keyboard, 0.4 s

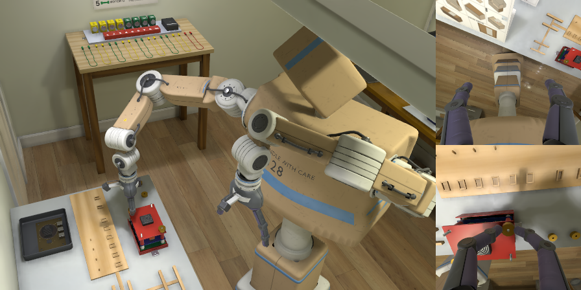R -245 1179 1098, 0 100 0, -29 0 96, 20, tips 0 -19 146, 0 17 146. L 106 862 757, 0 100 0, -74 0 67, 126, tips 0 75 146, 0 -74 147. Base. Camera 2095, 3 62 78, 100 -5 0

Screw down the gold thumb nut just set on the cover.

R> f1 e48 x15
